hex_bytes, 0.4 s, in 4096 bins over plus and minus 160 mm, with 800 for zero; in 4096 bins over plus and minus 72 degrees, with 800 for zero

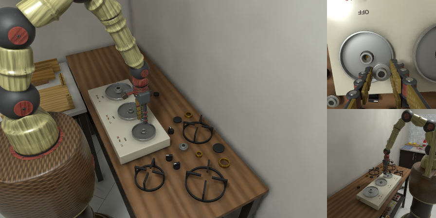R -106 870 939, 0 100 1, -45 -1 89, 32. Base. Camera 1008, -1 66 76, 100 1 0

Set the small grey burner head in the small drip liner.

87F68F875800800800D92800800800
